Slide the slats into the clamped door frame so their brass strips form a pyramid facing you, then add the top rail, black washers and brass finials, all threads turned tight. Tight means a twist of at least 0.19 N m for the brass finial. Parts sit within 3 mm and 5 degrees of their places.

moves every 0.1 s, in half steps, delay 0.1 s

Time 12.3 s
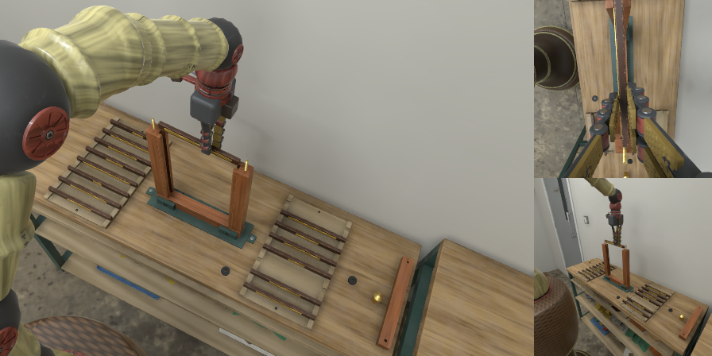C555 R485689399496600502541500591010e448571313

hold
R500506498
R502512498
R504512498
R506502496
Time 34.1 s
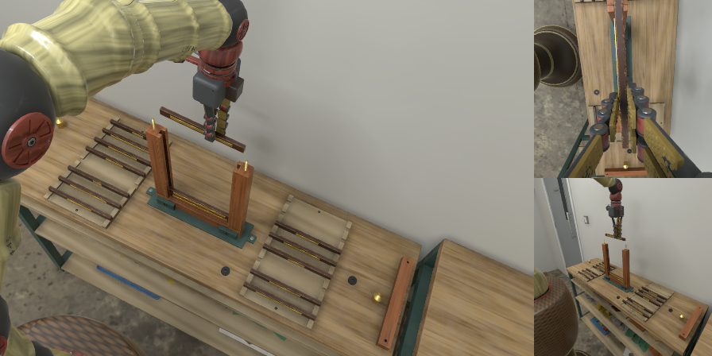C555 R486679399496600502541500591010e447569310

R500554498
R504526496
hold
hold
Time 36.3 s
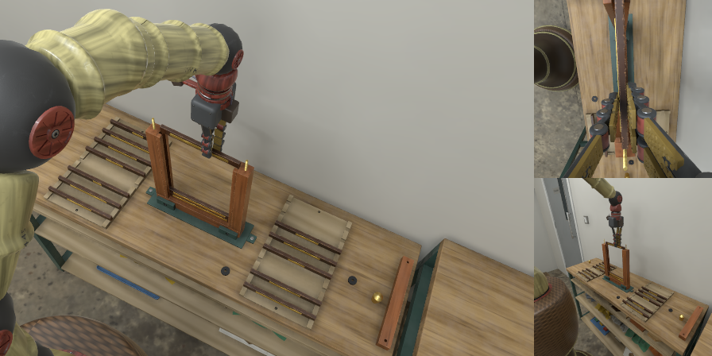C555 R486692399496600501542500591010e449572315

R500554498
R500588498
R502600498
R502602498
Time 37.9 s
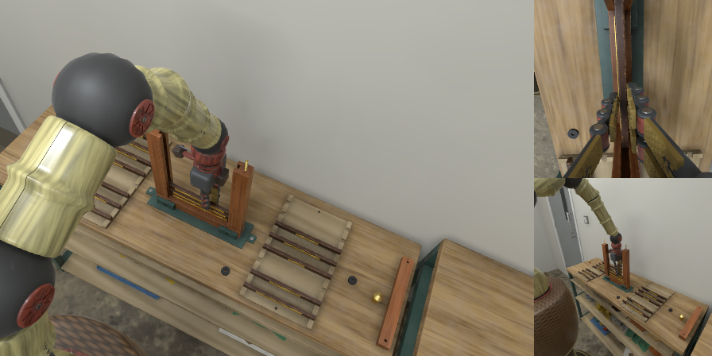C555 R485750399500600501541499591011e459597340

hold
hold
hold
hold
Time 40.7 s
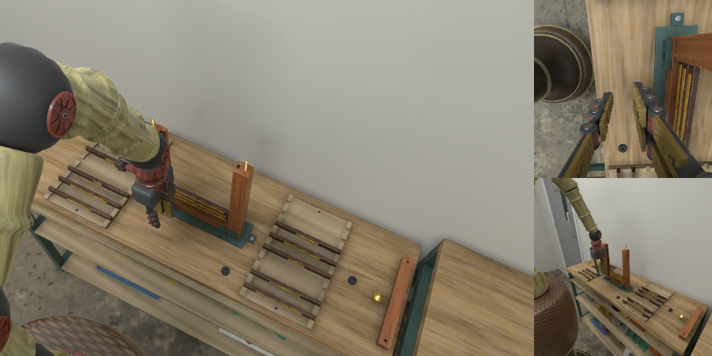C555 R454743383501600501541499591027e442585328

R395512549
R399512555
R409514568
R424516584
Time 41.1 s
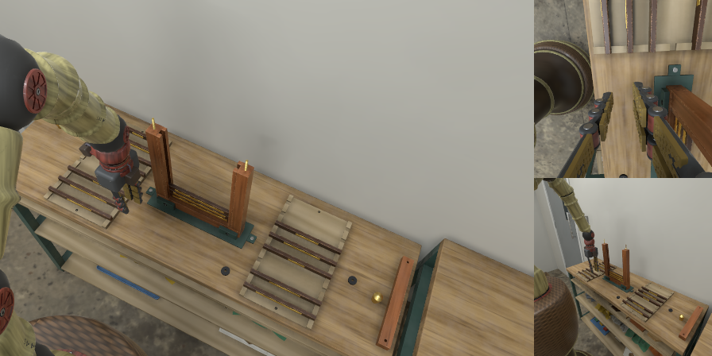C555 R433746393501600500541499591027e431588336

R447518600
R471518609
R494516614
R510516615
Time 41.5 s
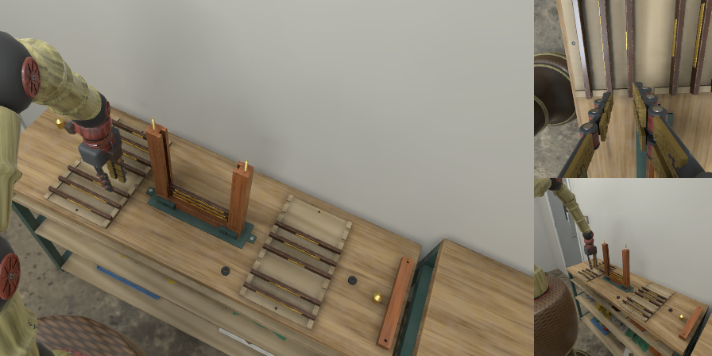C555 R421750415501600500541500591027e425600351

R520516613
R523516611
R523514607
R521512601
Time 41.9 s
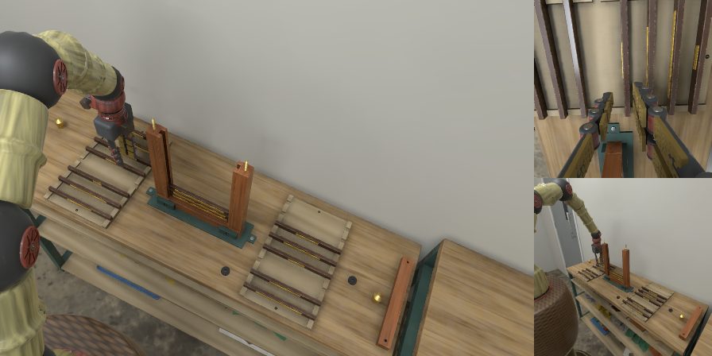C555 R424754435500600500541500591027e427610361

R516508579
R511506555
R507500526
R504496508502500498500
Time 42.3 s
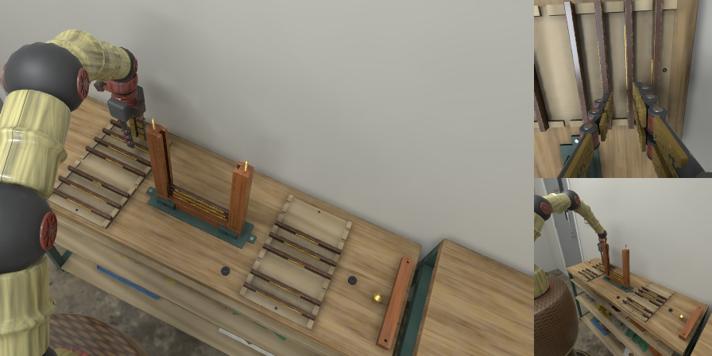C555 R428757453500600500541500591027e429622370

hold
hold
R500512498
R500524498
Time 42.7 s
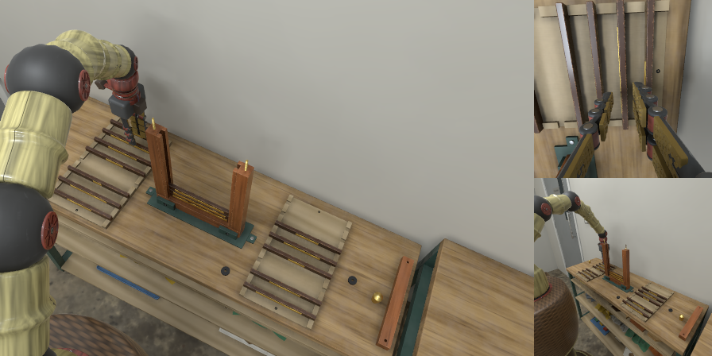C555 R428757454501600500541499591027e429622370

R500538498
R502536498
R502532496
R500520496502500500473
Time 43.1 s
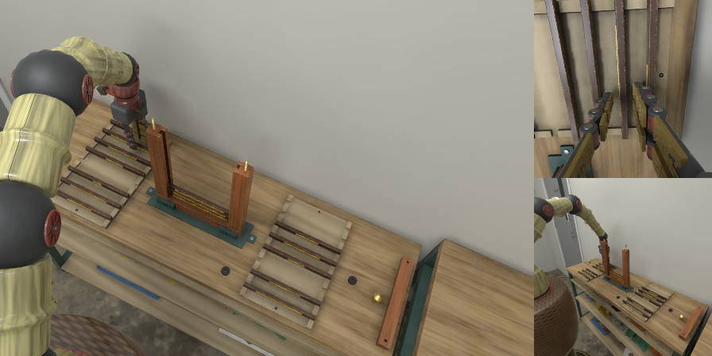C555 R428764454501600500541500591027e429627372

R500508498
hold
hold
hold
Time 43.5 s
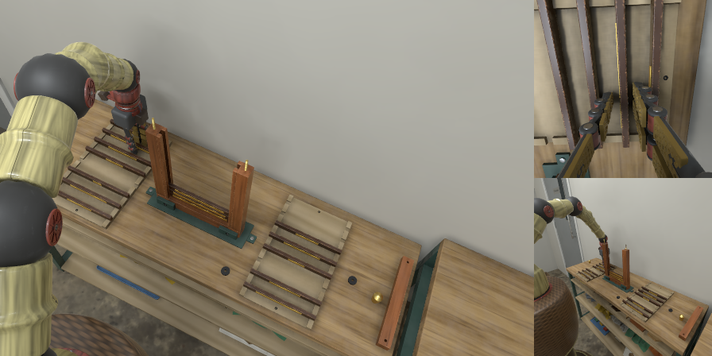C555 R428767454501600501541499591026e429629373

hold
hold
hold
hold
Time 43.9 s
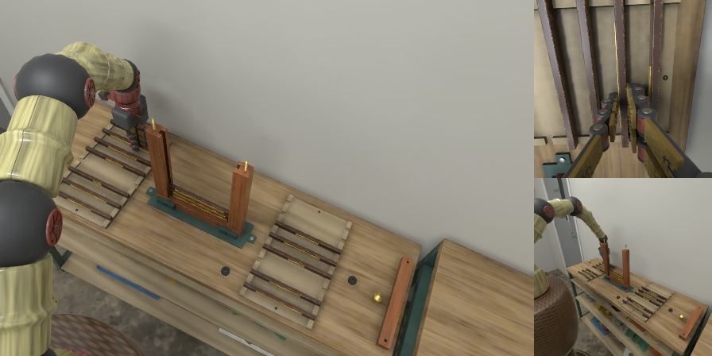C555 R428767454501600501541499591010e429629373

R500472498
R500444496
R500410490
R503394482
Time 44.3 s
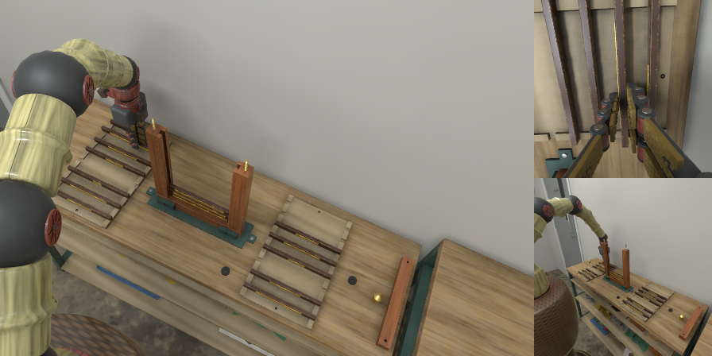C555 R428763454501600501541499591010e429626371

R505382478
R505380476
R503380476
R503380476
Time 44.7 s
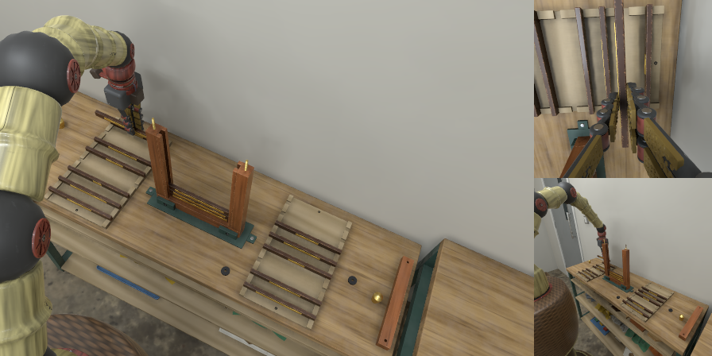C555 R428738450501600502541498591010e429606360

R503380474
R505380474
R505380474
R505380472496502502500
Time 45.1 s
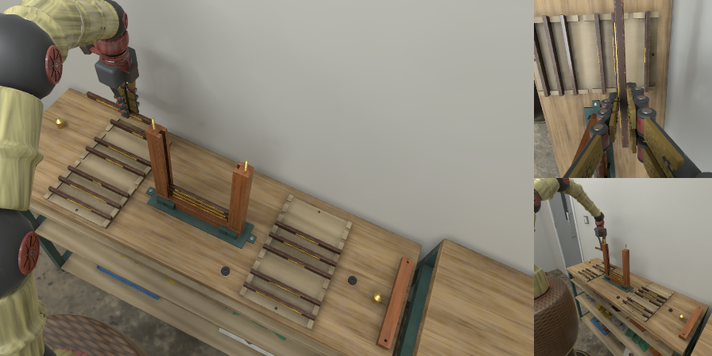C555 R429717446501600502541498591010e429596352

R512382469
R520384465498500500500
R534392458
R547398450
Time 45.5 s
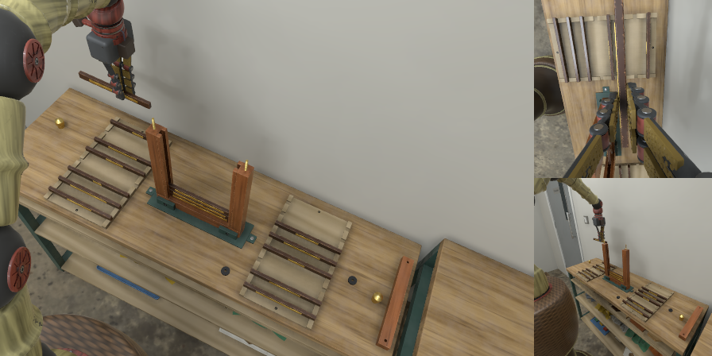C555 R431695440500600501542499591010e430585342

R563416441498500502500
R575432436500500504500
R587454432
R594468431500500502500
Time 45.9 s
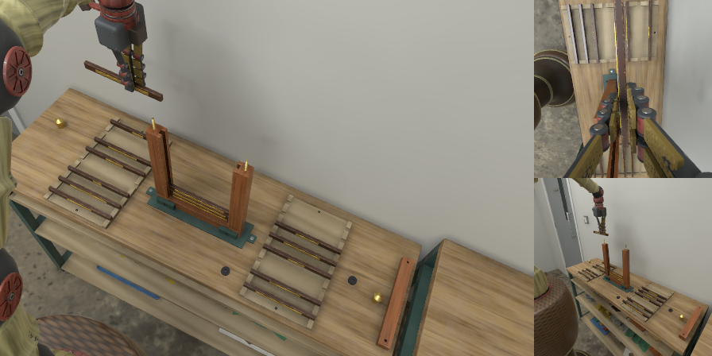C555 R442678429499600501541499591010e434576328

R598484431
R597492433498500502500
R599498433500500502500
R599498433
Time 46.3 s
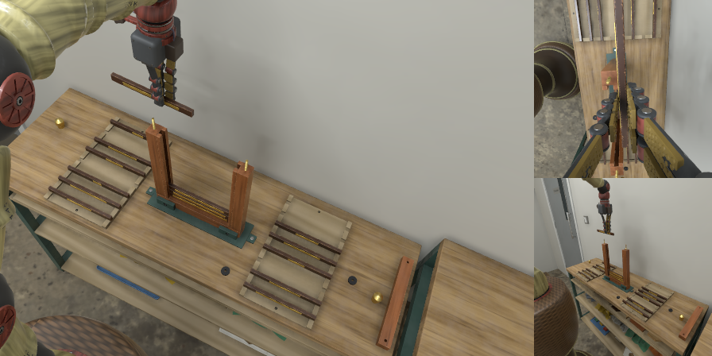C555 R461674416497600501541500591010e440571318

R600500431500500500500
R593508435500500502500
R569542449
R540570470
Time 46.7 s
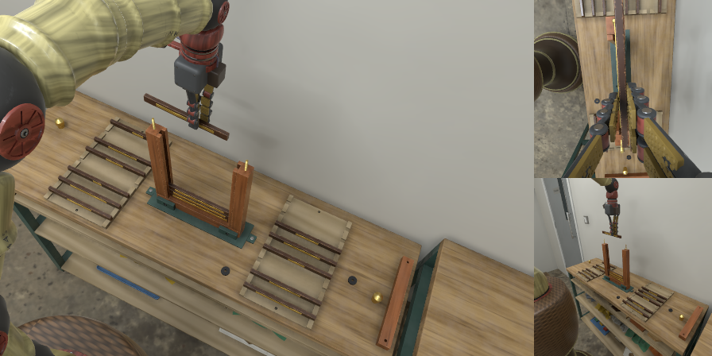C555 R483675401495600503541500591010e446569310

R513574489
R502554498
R496526498
hold
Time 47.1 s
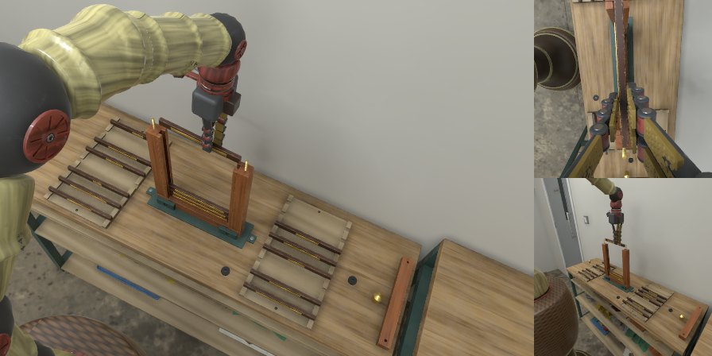C555 R486689399495600501541501591010e448572313

R500496496
hold
hold
hold
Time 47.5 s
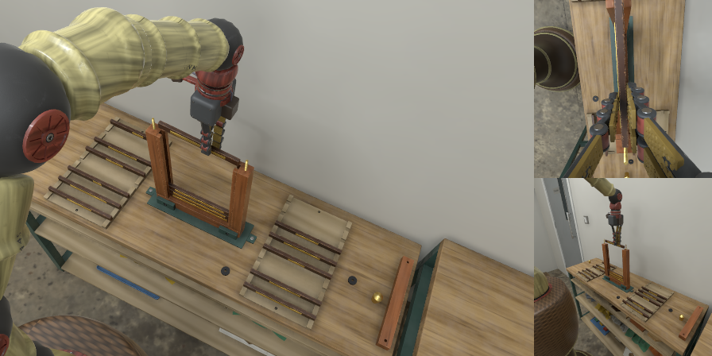C555 R485689399495600502541500591010e448572313

hold
R500498498
hold
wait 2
R502504498
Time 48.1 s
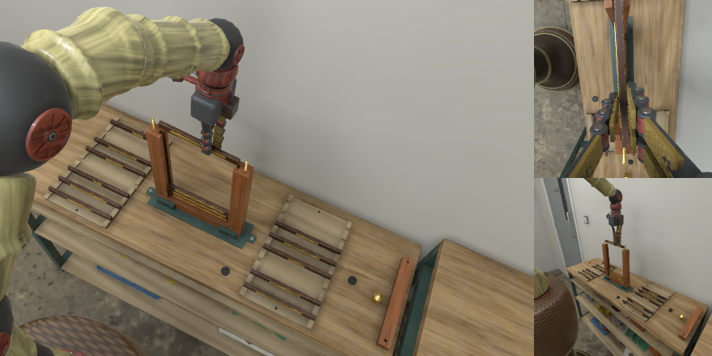C555 R485689399495600502541500591010e449572313

R502510498
R504510496
R504504496500500498500
R504506496498498496500
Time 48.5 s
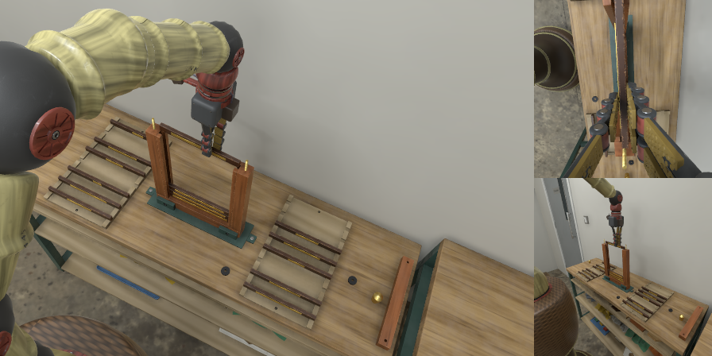C555 R486691399496600502542500591010e449573314

R502512498498498494500
R500532498498500494500
R500560500
R502588500
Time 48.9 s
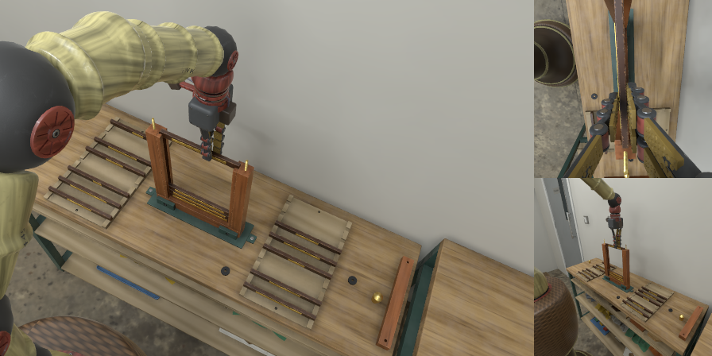C555 R486696399500600500541500591010e449573316

R502602500
R500612500
R500616500
R500616500502500498500
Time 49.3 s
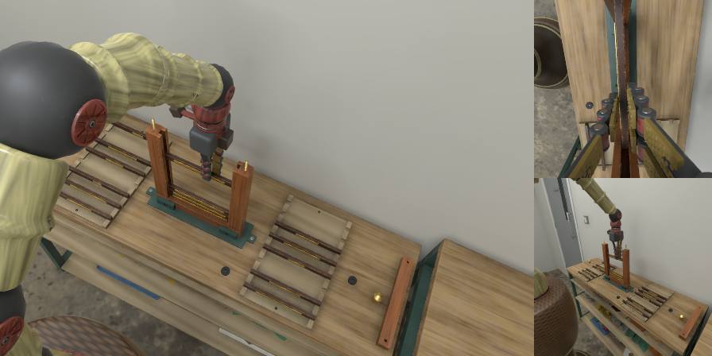C555 R486718399500600500541501591010e452580324

R500612498
R500596498
R500578498
R500550498
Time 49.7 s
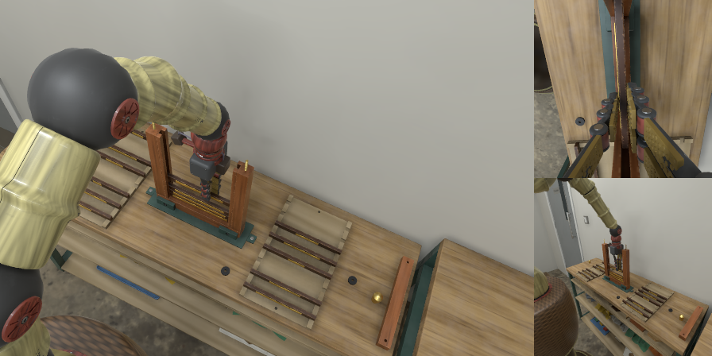C555 R485740399500600500541500591010e457590334

R500526498500500500517
R500508498
hold
hold
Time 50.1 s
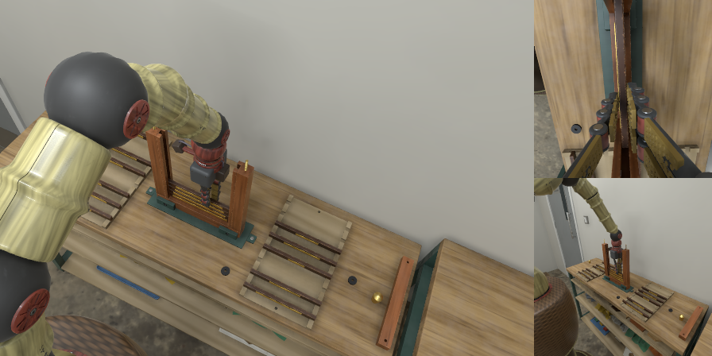C555 R485746399500600500541500591012e459595338

hold
hold
hold
hold
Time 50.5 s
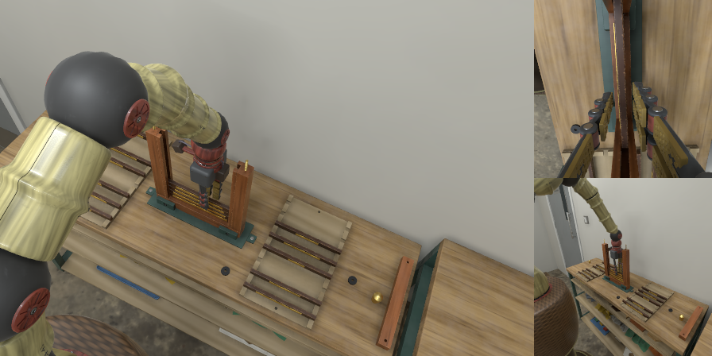C555 R485746399500600500541500591027e458595338

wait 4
R500496496
hold
hold
hold
R500476496
R498454492
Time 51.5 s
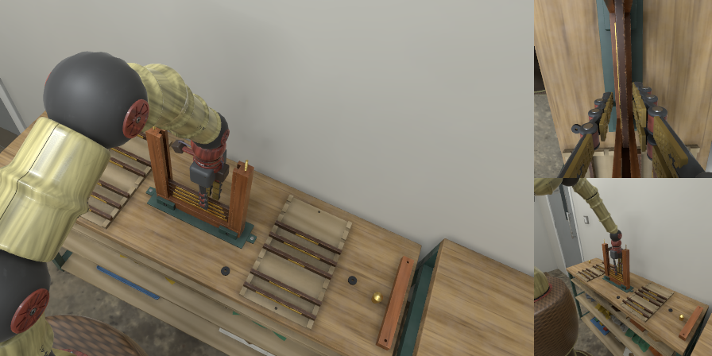C555 R485746399500600500541500591027e458594338

R487442469
R473454439
R460472412
R461490402
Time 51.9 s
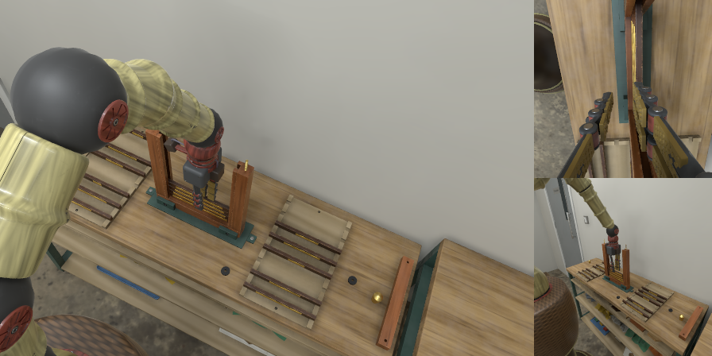C555 R480736388501600501541499591027e453585327

R487506399
R521516405
R558522421
R583526436
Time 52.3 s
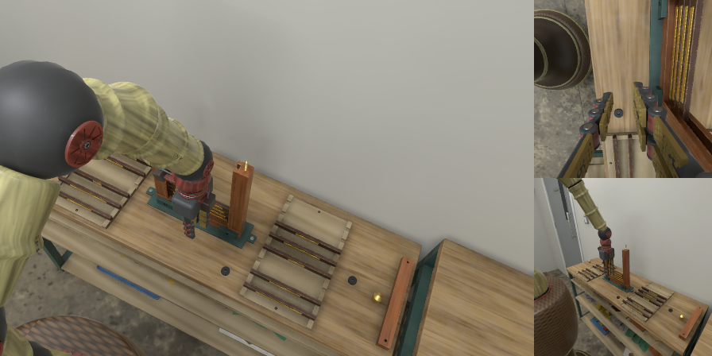C555 R480738371500600501541499591027e453582320

R595528447
R597528449
R597526449
R597526447500500498500
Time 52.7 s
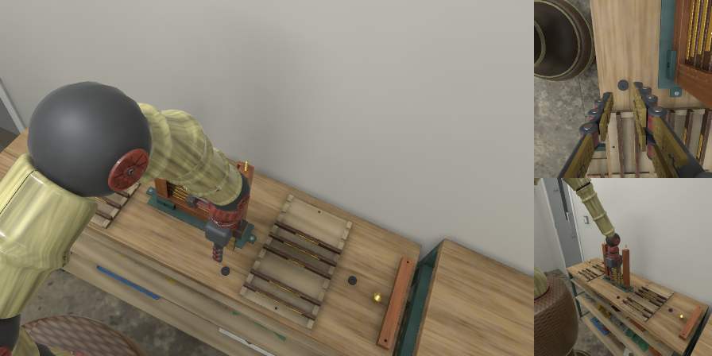C555 R499744361499600500541500591027e463585317

R597528447
R597528449
R597528449
R595526451
